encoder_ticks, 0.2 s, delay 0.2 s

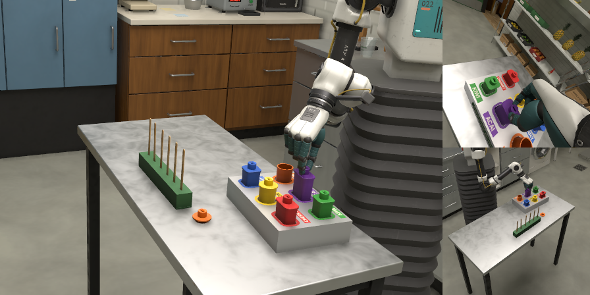R joints -3 9 125 -13 -90 33, 390 -316 126, 3 0 -100, 83 -56 2, 7, tips 15 31 124, 16 61 126, 6 45 63, -10 42 56, -22 42 51. Torso joints 459. Base. Camera 1640 -471 641, -93 -3 -36, -6 100 7
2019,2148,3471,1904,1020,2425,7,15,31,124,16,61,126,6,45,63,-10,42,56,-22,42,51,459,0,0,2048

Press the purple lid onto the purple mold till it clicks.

2010,2144,3461,1898,1041,2428,0,16,42,121,18,50,122,6,45,63,-11,41,57,-22,42,51,459,0,0,2048
